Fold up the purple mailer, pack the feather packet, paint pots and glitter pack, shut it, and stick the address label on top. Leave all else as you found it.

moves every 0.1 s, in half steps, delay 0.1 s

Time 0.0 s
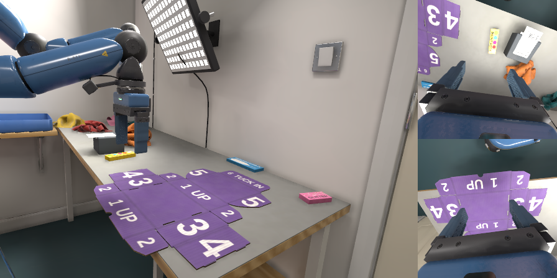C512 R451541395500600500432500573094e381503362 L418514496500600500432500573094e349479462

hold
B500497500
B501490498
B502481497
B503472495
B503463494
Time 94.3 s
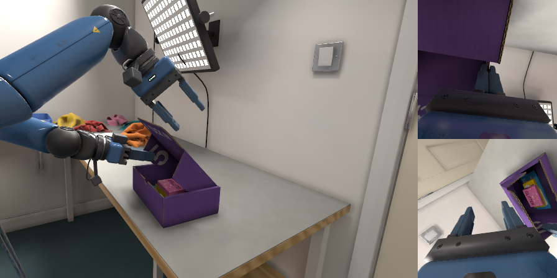C512 R486519386562575523425565491062e419515312 L458554425582525551447499585006e334512395

R458502554476458510500
R448504567486464507500
R443506576494472504500
R449520546495484507500
R458538502494494510500
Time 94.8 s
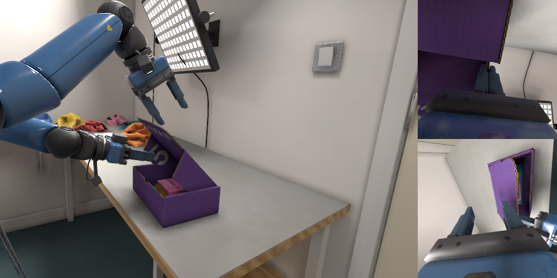C512 R472520403547583529430556456062e421513322 L458554425582525551447499585006e334512395

R472550484492500514500
R484558487491500516500
R498560495488500519500
R506560500484500522500
R516556509484502524500
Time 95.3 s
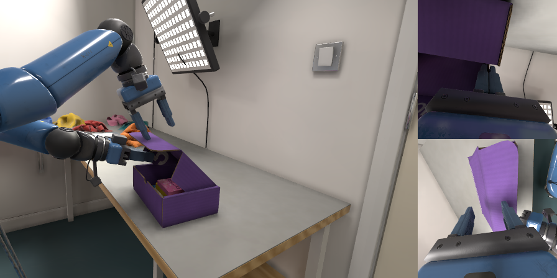C512 R467532401536590523424543451061e421513321 L458555425582525551447499585006e334513395

R521552511486502524500
R508520501494500508500 L500496500
R488482488507500488500
R484474487509502484500
R493488491
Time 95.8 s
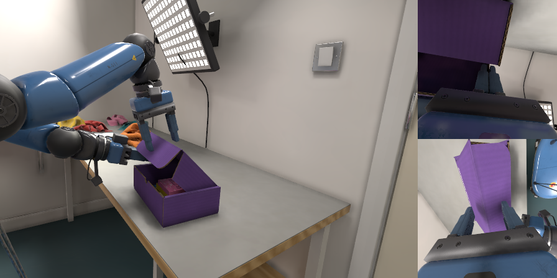C512 R468538402527595517421532449062e423513323 L458555425582525551447499585006e334513395

hold
hold
L502500501500500500514
hold
R501500498
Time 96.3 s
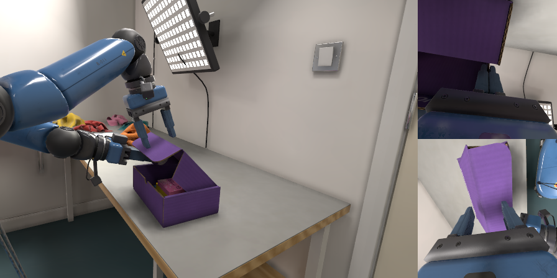C512 R468537402529594518421534449062e422513323 L458555425582525551447499585006e334513395

hold
hold
hold
L498502499
L482496490
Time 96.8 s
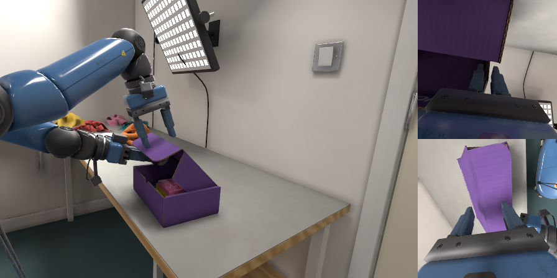C512 R467537401529594518421534450062e422513323 L458554425582525551447499585020e334512395

L465490479
L456486471
L455486473500500500540
L461488495508496516540
L469492522518488540540
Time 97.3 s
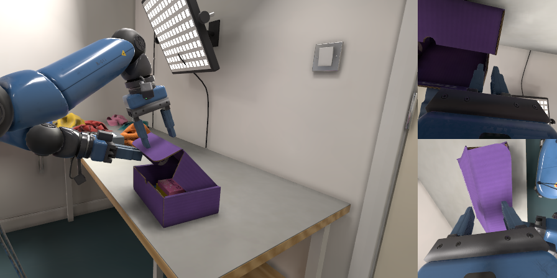C512 R468537401529594518421534450062e422513323 L447552419581526552447497585020e324509399

L473496534518488555540
L474496537512492559540
L477496540503498560540
L481498540497504559540
L495500539491512557528
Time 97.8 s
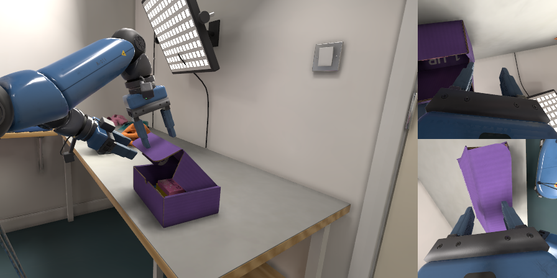C512 R468537401529594518421534450062e422513323 L441550428559553561451464579066e326510396

L513502538484522554500
L526504530481534546500
L535506521480542537500
L533508514481548531500
L531508509481552525500
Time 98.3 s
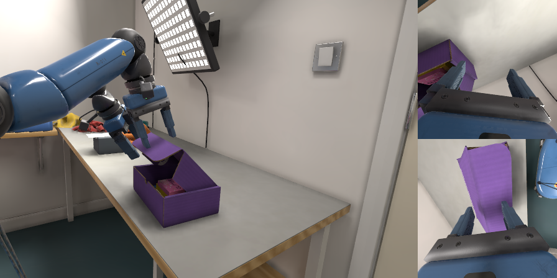C512 R468537401529594518421534450062e422513323 L445551437539585536497462593094e349515392

L529510503482554518500
L526512500481556514500
L524514495479556509500
L521514491478556506500
L518514488477556503500
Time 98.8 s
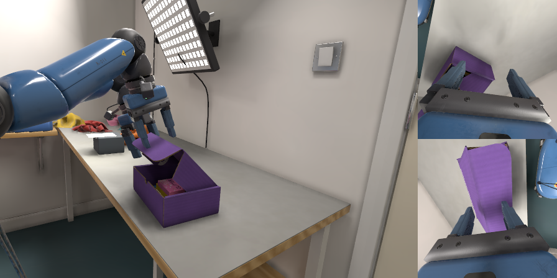C512 R468537401529594518421534450062e422513323 L452554438536593502545481587094e362515398

L515514485477554499500
L518520477477550499500
L523526471477544503500
L518524477483528504500
L507520488
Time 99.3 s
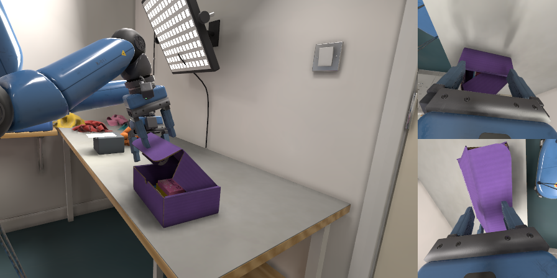C512 R468537401529594518421534450062e422513323 L458560432525589463583500555094e377511409

L502516494
L500514496500500500500
L500514496
L500514496
hold
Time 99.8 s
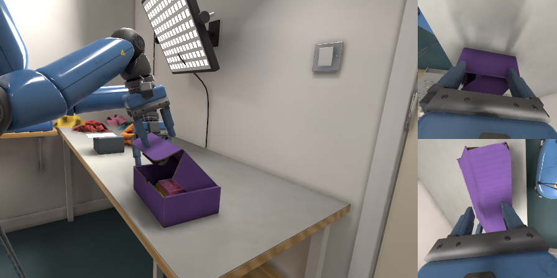C512 R467537401529594518421534450062e422513323 L459562431525589461584500554094e378511409

hold
R507520503498500506500
R510540506494500510500
R512546507493500512500
R512544507494500510500
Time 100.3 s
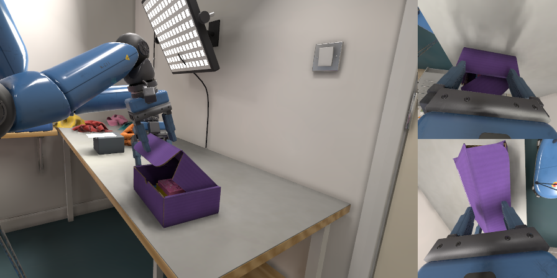C512 R468541402525595515419530449062e423512324 L459562431525588461584500554094e378511409

R507546503496500505500
R502546501
R499546497505500493500
R497540497507500488500
R495522496501500498500
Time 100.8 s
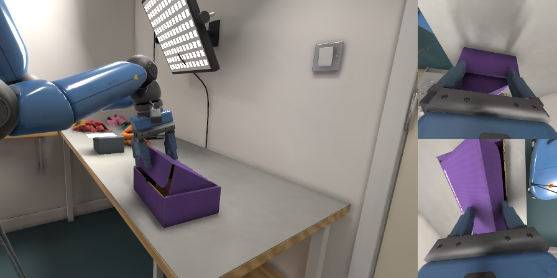C512 R468553402522597514418526448062e423513323 L459562431525588461584500554094e378511409

R493506495489500515500
R492498494484500524500
R489498491486500524500
R483510489489500517500
R481524488491500511500
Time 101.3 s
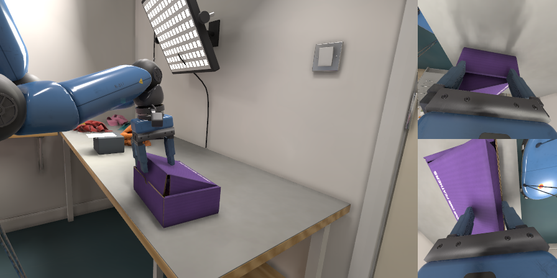C512 R466555401511599507416513447062e425512326 L459562431525588461584500554094e377511409

R487534490494500510500
R494538493494500508500
R490530492
R486518492
R490510494
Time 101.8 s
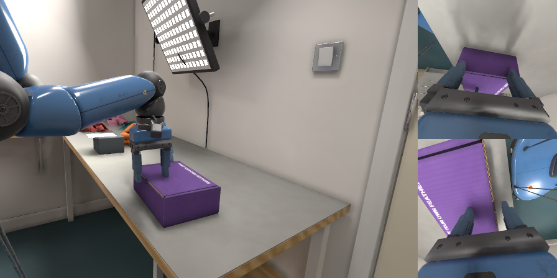C512 R462562398504600502416504447062e425512325 L459562431525588461584500554094e378511409

hold
hold
hold
R502470496500508504500 L492472510509496489500
R507436494502518505460 L483432525516492476460
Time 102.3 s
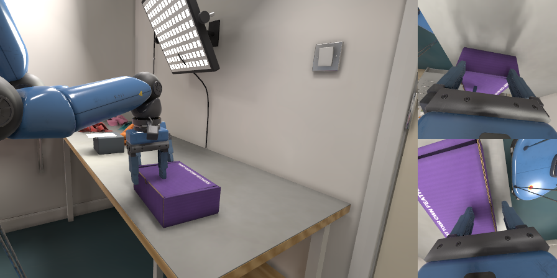C512 R462560397503600502414504449062e425512325 L458560431529588463584496555094e375512408

R516438494506536502460 L469422550518484477460
R521464491510552502460 L454440570513478484460
R525482491512558503460 L447458582509472489500
R530488491511558505461 L446470588508470492460
R532490490511558505500 L445476590507470494460
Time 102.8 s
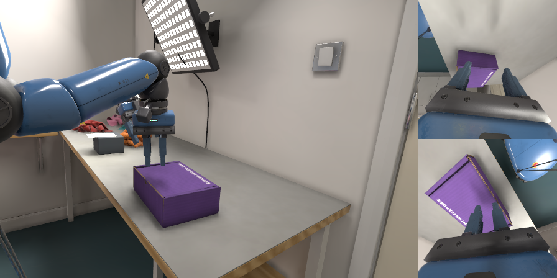C512 R468550395503599510400504493022e426512323 L446545450548586482568477569055e365514404

R532492490512558503500 L445476590502468494500
R532492490510558502500 L446478584491460490500
R532492490510558502500 L444480577481454483500
R531492489512558503500 L440486566475450481500
R531492487512558503500 L437492558471450481500
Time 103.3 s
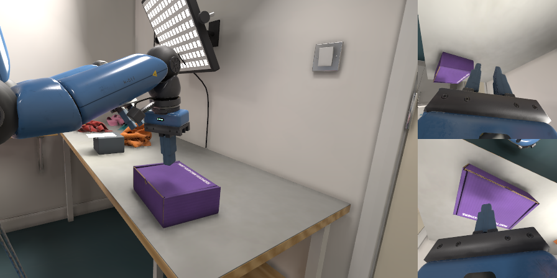C512 R476548392507598517409500543000e426513321 L432540471561579493538479590030e362514406

R533492488512558503500 L433500546469452481500
R531492489512556503500 L429506535469452481500
R526494489507546503500 L426510526469454481500
R518496492506532502500 L425514519467454480500
R510498498504516500500 L427516515465454479500
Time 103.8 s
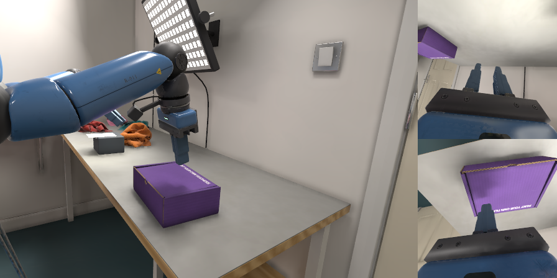C512 R484546389514597521441491580000e427513319 L413541482576565503492506599030e357515403

L427516513466456477500
R500500500500500500500 L429516514469456476500
L430516512470456474500
L432516513468458472500
L432516513468458472500
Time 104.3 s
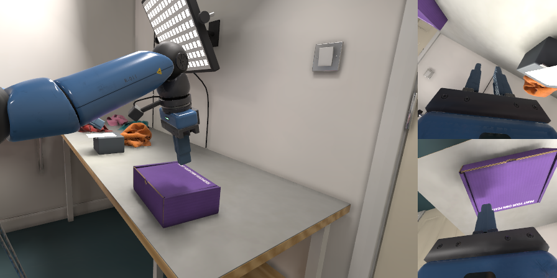C512 R485546389515596522444490583000e427513318 L392545485585549519458542580030e356515396

L429516514469458470500
L429516514472458469500
L431516515473460467500
L432516513471460464500
L429516514472462463500
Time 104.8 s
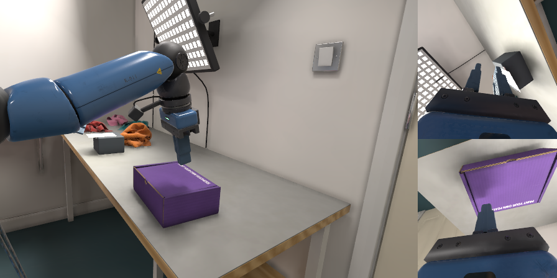C512 R485546389515596522444490582000e427513318 L373549489586530542452575544030e356515394

L429516514475464461500
L430518518476464460500
L436522523474468459500
L467528534472482458500
L501534544473496461500
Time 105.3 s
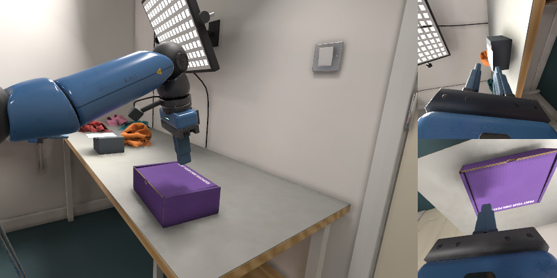C512 R485546389515596522444490582000e427513318 L354555495577512563477597509030e354515398

L526530541478506476500
L535520532485512489500
L524510516
L507502503500504500500
R499498497
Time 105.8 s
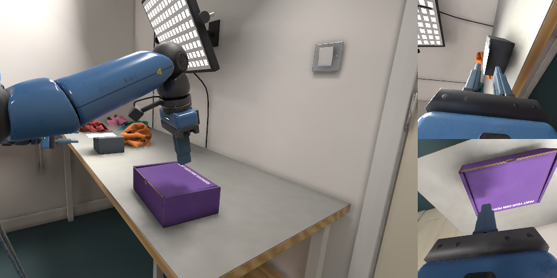C512 R485546389515596522444490582000e427513318 L360561503582507557494600496030e346513411

hold
hold
hold
L515502511
L530502521
